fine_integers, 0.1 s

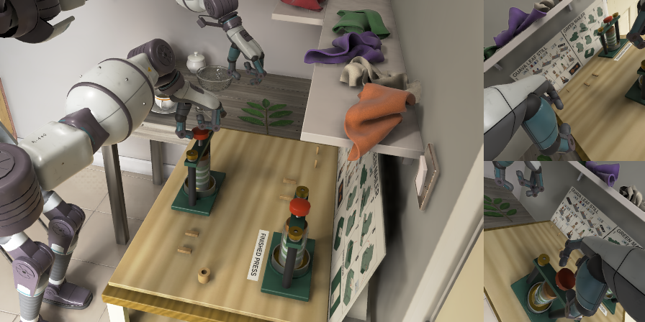R 625 30 213, -1 1 -100, 89 45 0, 22, tips 6 29 134, 44 87 136, 8 56 87. L 671 345 231, 1 -1 -100, -95 32 -1, 21, tips 25 -29 133, 25 -87 135, 9 -55 92. Base. Camera 935 -907 841, -16 80 -58, 97 24 6
62487,2993,21284,-16377,-26701,-15,2248,560,2872,13380,4355,8724,13567,840,5596,8684,67082,34513,23077,-18216,25519,-177,2078,2457,-2945,13297,2546,-8669,13542,880,-5458,9240,0,0,0

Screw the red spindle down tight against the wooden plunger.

62481,2995,21296,-16383,-26699,-15,1148,506,3715,13282,4345,7882,13416,843,5596,8653,67073,34524,23077,-18217,25519,-178,2074,2471,-2920,13295,2618,-8719,13543,882,-5459,9253,3,2,2
